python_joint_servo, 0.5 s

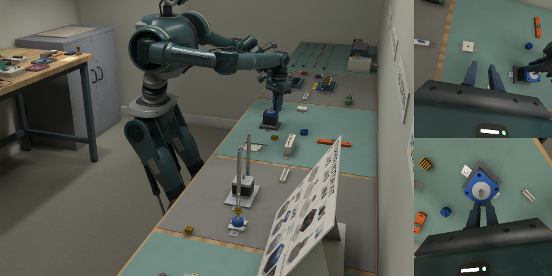R joints 87 5 -96 68 -91 83 -167, 511 20 81, 0 0 -100, -77 63 0, 13. L joints 47 54 -51 132 -143 85 57, 473 198 148, 67 -6 -74, -10 -100 0, 26. Torso joints 421. Base. Camera 820 -1769 714, -30 87 -40, 94 33 0
right.servo_j([1.517, 0.091, -1.674, 1.196, -1.585, 1.451, -2.919])
right.gripper.move(0.013)
left.servo_j([0.820, 0.936, -0.889, 2.296, -2.503, 1.480, 0.999])
left.gripper.move(0.026)
torso.move(0.421)
base.move(0.000, 0.000, 0.000)

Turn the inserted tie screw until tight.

right.servo_j([1.516, 0.090, -1.674, 1.195, -1.585, 1.452, -2.877])
right.gripper.move(0.000)
